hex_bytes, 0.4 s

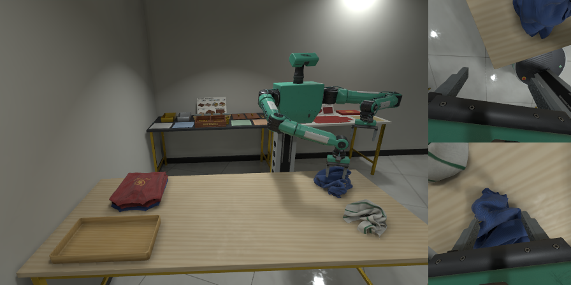R 693 674 1191, 0 100 0, -95 0 32, 77. L 950 522 1404, 0 100 -1, -88 1 48, 110. Base. Camera 797, -1 35 94, 100 3 0

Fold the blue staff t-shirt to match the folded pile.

84F7DD8FF7F87FDA4B2D57FD7FC801800800800001800800800
